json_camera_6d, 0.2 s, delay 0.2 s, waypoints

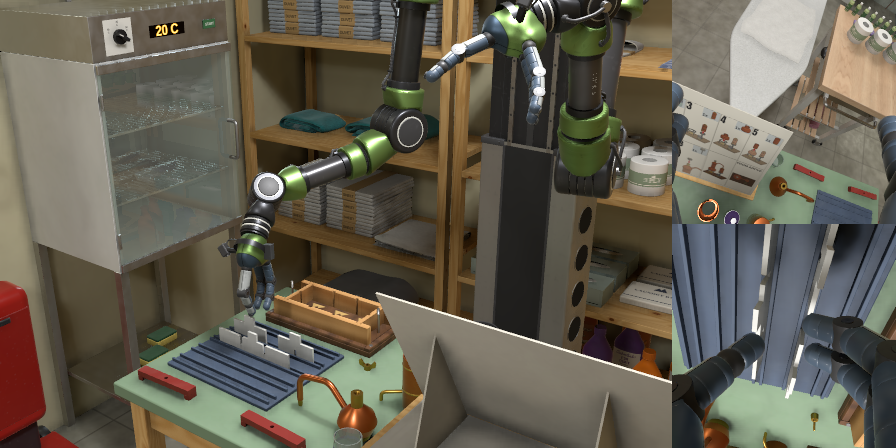R -165 169 1617, 4 98 19, 39 -20 90, 26, tips 0 -22 145, 12 21 146, -12 21 147. L 203 -182 1065, -46 79 -40, -89 -38 26, 126, tips 0 75 145, 12 -74 147, -12 -74 147. Base. Camera 1626, -2 -93 -36
{"right": {"position": [-0.165, 0.169, 1.617], "rotation": [-0.918, -0.036, 0.396, 0.395, -0.196, 0.898], "gripper": 0.026, "thumb": [0.000, -0.022, 0.145], "index": [0.012, 0.021, 0.146], "middle": [-0.012, 0.021, 0.147]}, "left": {"position": [0.203, -0.182, 1.065], "rotation": [-0.057, -0.474, -0.878, -0.888, -0.378, 0.262], "gripper": 0.126, "thumb": [0.000, 0.075, 0.145], "index": [0.012, -0.074, 0.147], "middle": [-0.012, -0.074, 0.147]}, "base": [0.000, 0.000, 0.000]}

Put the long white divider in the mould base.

{"right": {"position": [-0.179, 0.208, 1.602], "rotation": [-0.708, 0.207, 0.675, 0.583, -0.366, 0.725], "gripper": 0.026, "thumb": [0.000, -0.022, 0.145], "index": [0.012, 0.021, 0.146], "middle": [-0.012, 0.021, 0.147]}, "left": {"position": [0.203, -0.183, 1.066], "rotation": [-0.066, -0.462, -0.884, -0.887, -0.380, 0.264], "gripper": 0.126, "thumb": [0.000, 0.075, 0.145], "index": [0.012, -0.074, 0.147], "middle": [-0.012, -0.074, 0.147]}, "base": [-0.001, 0.000, 0.000]}
